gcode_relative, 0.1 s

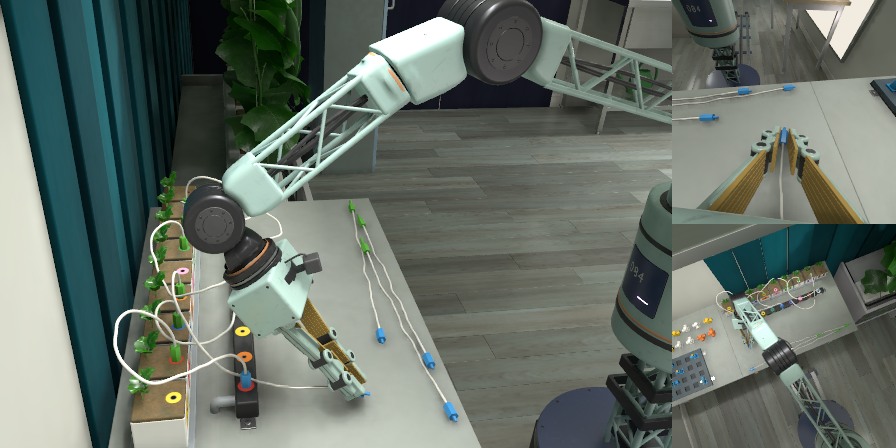R 836 287 870, -58 18 -79, 29 96 0, 15. Base. Camera 1007 1041 1583, -16 -86 -49, -99 16 4

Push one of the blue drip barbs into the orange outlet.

G91 G1 X7.0 Y-3.9 Z5.4 A-1.9 B-4.9 C-1.5 S0.0
